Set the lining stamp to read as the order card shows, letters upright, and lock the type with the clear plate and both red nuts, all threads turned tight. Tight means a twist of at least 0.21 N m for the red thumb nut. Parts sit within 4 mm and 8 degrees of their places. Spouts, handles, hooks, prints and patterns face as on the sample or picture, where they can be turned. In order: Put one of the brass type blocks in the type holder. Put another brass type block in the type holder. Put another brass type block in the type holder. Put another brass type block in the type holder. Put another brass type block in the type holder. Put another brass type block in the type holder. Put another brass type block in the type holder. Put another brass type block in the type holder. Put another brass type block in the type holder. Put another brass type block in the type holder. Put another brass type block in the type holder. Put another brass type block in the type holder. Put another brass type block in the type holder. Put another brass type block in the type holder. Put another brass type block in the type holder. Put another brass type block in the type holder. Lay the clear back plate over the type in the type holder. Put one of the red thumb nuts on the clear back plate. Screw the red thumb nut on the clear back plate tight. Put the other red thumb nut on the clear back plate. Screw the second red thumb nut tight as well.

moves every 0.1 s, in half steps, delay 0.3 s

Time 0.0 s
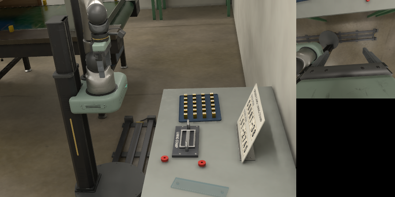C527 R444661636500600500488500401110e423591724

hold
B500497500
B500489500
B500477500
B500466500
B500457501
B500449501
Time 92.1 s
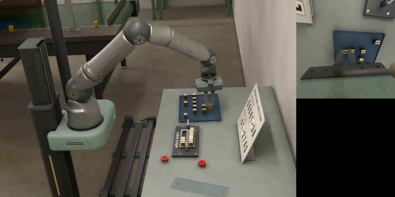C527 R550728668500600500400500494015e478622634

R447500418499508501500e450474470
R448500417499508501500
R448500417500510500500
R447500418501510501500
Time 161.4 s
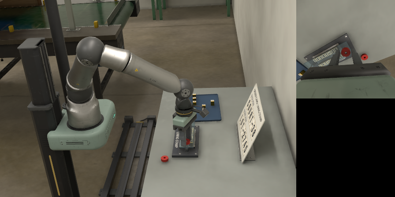C527 R518727596500600500449500414037e441621589

R500500500500392500500e487538466
R500502500500394500500
R500500500500394500500e491538470
R500500500500392500500
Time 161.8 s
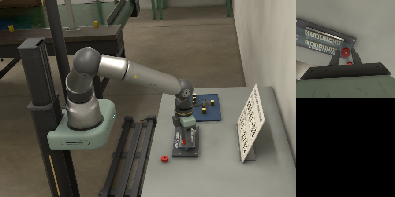C527 R518727596500600500539500408037e438628582

R499502499500392500500e494538473
R500500500500394500500
R501500501500394500500e496536479
R500500500500394500500
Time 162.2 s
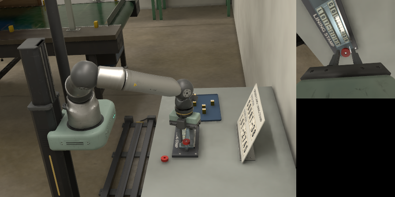C527 R518727596500600500594500466037e436637575

R500500500500392500500e496536482
R500500500500392500500
R500502500500394500500e499534484
R500500500500394500500
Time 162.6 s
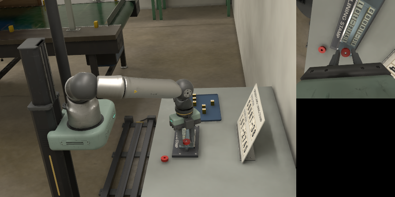C527 R518727596500600500589500546037e435645570

R500500500500392500500e499532487
R500500500500400500500
R499502501500440500500
R500500500500480500500
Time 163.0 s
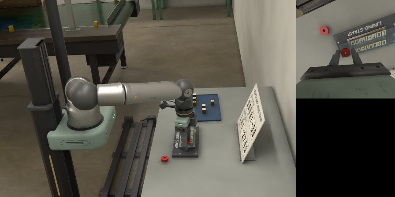C527 R518727596500600500526500597037e435652566

R500500500
R500500500500500500500
R500500500500508500463
R500500500500544500500e500494503
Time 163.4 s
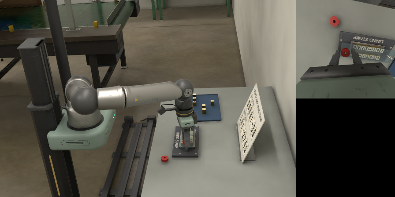C527 R518727596500600500488500599037e434656565

R500500500500582500500
R501500501500598500500e501474510
R500500500500600500500
R500500500500600500500e501472513
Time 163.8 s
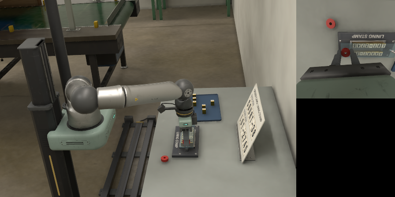C527 R518727596500600500503500600028e434655565

R500500500500602500500
R500500500500602500500e504468516
R500500500500600500500
R500500500500600500500e505470517
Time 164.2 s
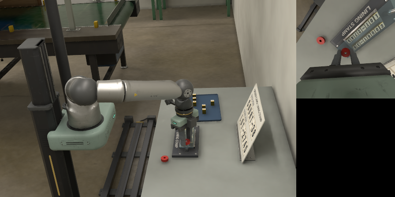C527 R518727596500600500578500563027e434649568

R500500500499602501500
R500500500499602501500e508466523
R500500500500602500500
R500500500500600500500
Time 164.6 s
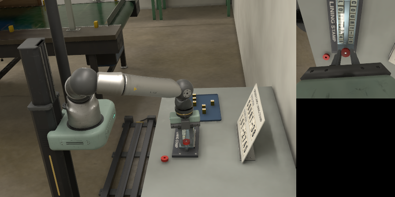C527 R518727596500600500600500499027e435642571

R500500500500600500500e508468526
R500500500500602500500
R499500501500602500500e509468527
R499498501500600500500
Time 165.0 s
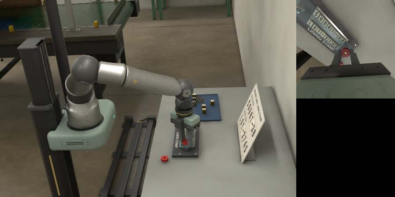C527 R519727596500600500563500423027e437633577

R499498501500600500500
R499498501500600500500e512472533
R499498501501602501500
R499498501501602501500
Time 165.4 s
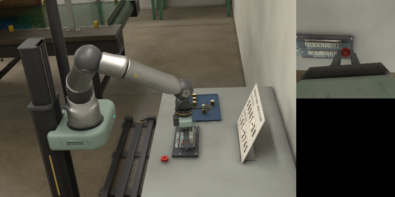C527 R519727596500600500500500400027e439626583

R499498501500600500500e513474534
R499498501500600500500
R499498501500602500500e515478533
R499498501500602500500
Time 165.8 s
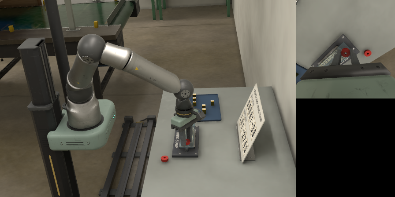C527 R519727596500600500423500437027e442620591

R499498501500600500500
R499498501500600500500e515484533
R500498503500600500500
R500498503500600500500
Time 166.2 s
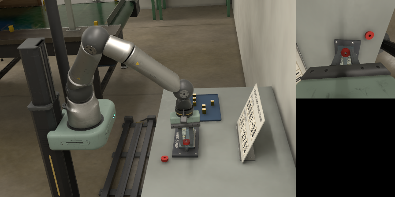C527 R518727595500600500400500510027e445615599

R500498503500600500500e513490529
R501498501501600501500
R500498500501594501500
R501498501500558500500
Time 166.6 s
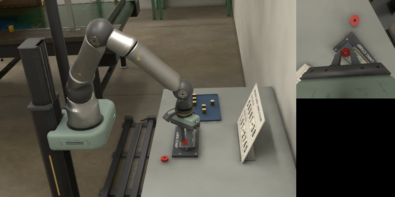C527 R518727596500600500436500577027e449611607

R501498501500520500500
hold
hold
R500498500500496500510
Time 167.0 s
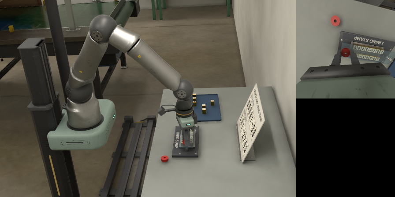C527 R518727596500600500486500599027e452610612

R500500500500488500500
R500500500500450500500e491506481
R500502500500412500500
R499500499500396500500e484512466
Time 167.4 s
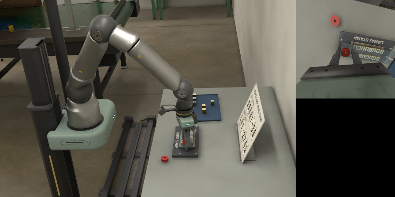C527 R518727596500600500485500599036e452610612

R499500501500392500500
R500502500500392500500e484516463
R500500500500394500500
R499500499500394500500
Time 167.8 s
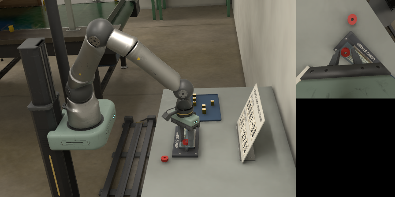C527 R518727596500600500427500568037e449611607

R500500500500392500500e485522461
R500502500500392500500
R500500500500394500500e484526460
R501500501500392500500
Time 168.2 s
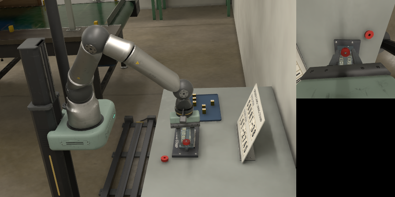C527 R518727596500600500400500502037e446614600

R501500499500392500500
R500500500500394500500e487532463
R499500501500394500500
R499502499500394500500e487536463
